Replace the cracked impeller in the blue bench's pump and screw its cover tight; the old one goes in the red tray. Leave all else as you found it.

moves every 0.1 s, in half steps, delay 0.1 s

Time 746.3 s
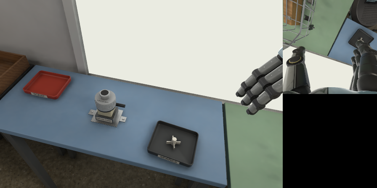C545 R597593338500600500401500489152t500408676i530590678m500590678r470590678e550432286

hold
R488502503500514500500t500503500i500497500m500497500r500497500
R469508507500538500500t500507500i500493500m500493500r500493500
R446510514500564500500t500510500i500490500m500490500r500490500
R427512518500584500500t500511499i500490499m500490499r500490499
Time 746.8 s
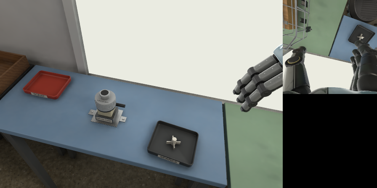C545 R594594339500600500400500505149t500413677i530585679m500585679r470585679e549431289

R413512520500596500500t500509499i500490499m500490499r500490499
R401512523500600502500t500508500i500490500m500490500r500490500
R392510526500602502500t500507500i500489500m500489500r500489500
R384512525498608502500t500507500i500489500m500489500r500489500
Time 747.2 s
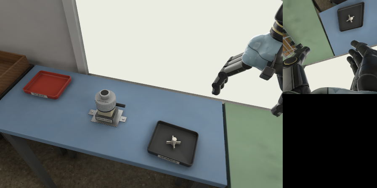C545 R573597344500600501431499573123t500424676i530570678m500570678r470570678e535425307

R380512526498612500500t500507500i500488500m500488500r500488500
R378514528498612500500t500507499i500489500m500489500r500489500
R380512528500612500500t500508499i500495500m500495500r500495500
R380512526500614502500t500509500i500495500m500495500r500495500
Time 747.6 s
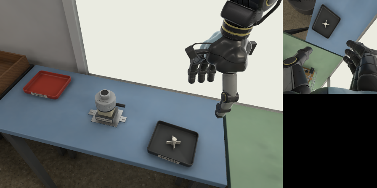C545 R549599349501600500503500600102t500432676i530558678m500558678r470558678e518421325

R380514526500614502500t500509500i500496500m500496500r500496500
R378514526498612502500i500499500m500499500r500499500
R378514528498612502500t500505500i500495500m500495500r500495500e404502567
R378512528500614500500t500499500i500498500m500498500r500498500e404504561
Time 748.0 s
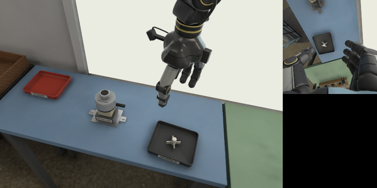C545 R525602354500600500574500567092t500440676i530555678m500555678r470555678e500421339

R380514528500614500500t500502500e407506556
R380514526500612500500i500499500m500499500r500499500e408506550
R380514526500612502500t500512500i500494500m500494500r500494500
R380512526500610502500t500501500i500501500m500501500r500501500
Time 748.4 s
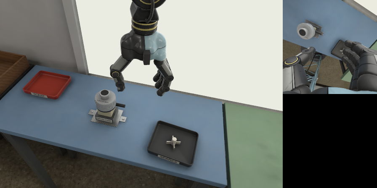C545 R501605360500600500600500494086t500443676i530552678m500552678r470552678e481422349

R388512525500608500500t500501500m500501500
R411512520500604500500t500498500i500503500m500503500r500503500
R436512515500600500500
R461512510500588500500
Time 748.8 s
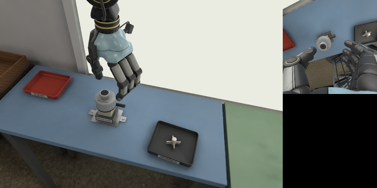C545 R483607364500600500569500428085t500444676i530553678m500553678r470553678e463425356

R473514507500572500500
R485512504500550500500
R494512501500530500500
R500510500500514500500
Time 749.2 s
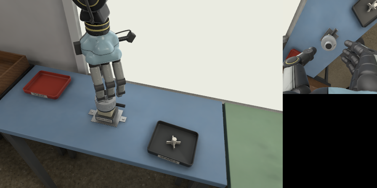C545 R479610365500600500537500407085t500444676i530553678m500553678r470553678e457427358

hold
hold
hold
hold
R500518502e507516507
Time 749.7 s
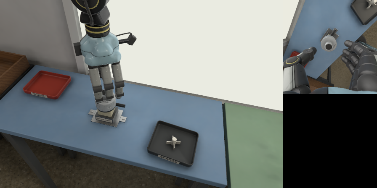C545 R479610365500600500535500406085t500444676i530553678m500553678r470553678e458428359

R497538506e510534517
R495560507e499558528
R495568509t500501500i500498500m500498500r500498500
R495562506t500505500i500495500m500495500r500495500
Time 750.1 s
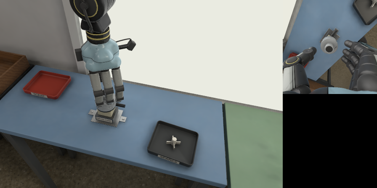C545 R479619366500600499535499406085t500444676i530553678m500553678r470553678e458438363

R498544504502500500500t500508500i500491500m500491500r500491500
R500524500t500511500i500489500m500489500r500489500
R500514500t500512500i500488500m500488500r500488500
Rt500512500i500489500m500501500r500489500
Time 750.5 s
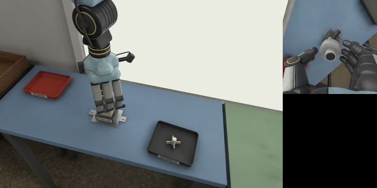C545 R478627366500600500535500406072t500451676i530546678m500546678r470546678e454445366

R500504502t500501500i500501500m500499500r500501500
Rt500508498i500499499m500494499r500499499
Rt500516495i500495498m500486498r500495498
Rt500522494i500490498m500483498r500490498
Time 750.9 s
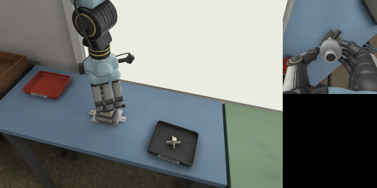C545 R478628367500600500535500406065t500458676i530539678m500546678r470539678e453446367

Rt500520495
Rt500524494i500490499m500477497r500490499
R500498498500486500500
R500498498500460500500
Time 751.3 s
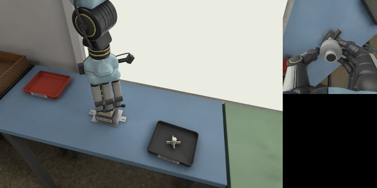C545 R478628367500600500535500406063t500459675i530533677m500545678r470534677e453446367

R500498498500432500500
R500498500502410500500
R500498500502400500500
R500500498502398500500
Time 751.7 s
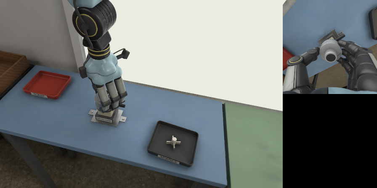C545 R478628367500600500575500434063t500459675i530533677m500545678r470533677e440450368

R500500498500400500500t500524494i500494498m500479496r500493498
R500500498500402500500
R500500500500402500500
R502500500502404500500
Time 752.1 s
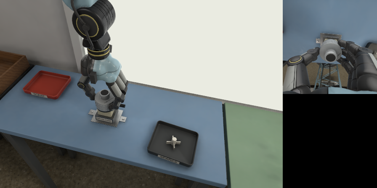C545 R478627366500600500600500497063t500459675i530533677m500544678r470533677e427455369

R502500500502406500500
R502500500500406500500
R502500500500408500500e450530496
R502500500500408500500
